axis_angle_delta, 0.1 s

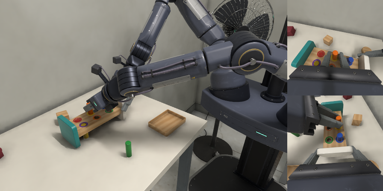R 495 -371 62, 67 8 -74, 12 -99 0, 100. L 593 -372 90, 26 -74 -62, -94 -33 0, 28. Camera 844 232 494, -55 -67 -50, -77 64 -2

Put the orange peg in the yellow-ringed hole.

right position: -0.1 0.0 0.0; rotation: 0.26 -0.03 0.97 0.2; gripper: 9.0
left position: 0.0 0.0 0.8; rotation: 0.94 0.34 0.07 0.2
